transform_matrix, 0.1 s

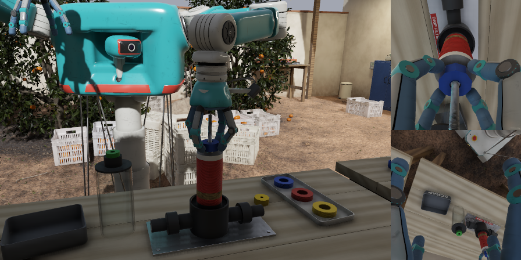R 351 -114 427, -1 0 -100, 0 100 0, 126, tips 0 -73 123, 72 0 123, 0 72 123, -72 0 123. L 548 315 198, -1 -2 -100, 54 84 -2, 41, tips 0 27 122, 27 0 123, 0 -27 123, -27 0 123. Base. Camera 1150 318 386, -97 -5 -26, -5 100 0
right matrix: -1.000 0.000 -0.010 0.351 0.000 1.000 0.001 -0.114 0.010 0.001 -1.000 0.427; gripper: 0.126; thumb: 0.000 -0.073 0.123; index: 0.072 0.000 0.123; middle: 0.000 0.072 0.123; ring: -0.072 0.000 0.123
left matrix: -0.843 0.537 -0.005 0.548 0.537 0.843 -0.016 0.315 -0.004 -0.017 -1.000 0.198; gripper: 0.041; thumb: 0.000 0.027 0.122; index: 0.027 0.000 0.123; middle: 0.000 -0.027 0.123; ring: -0.027 0.000 0.123
base: 0.000 0.000 0.000

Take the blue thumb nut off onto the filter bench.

right matrix: -1.000 0.000 -0.009 0.351 0.000 1.000 0.001 -0.114 0.009 0.001 -1.000 0.427
left matrix: -0.507 0.862 -0.005 0.548 0.862 0.507 -0.013 0.315 -0.009 -0.011 -1.000 0.199; gripper: 0.043; thumb: 0.000 0.028 0.123; index: 0.028 0.000 0.123; middle: 0.000 -0.028 0.123; ring: -0.029 0.000 0.123
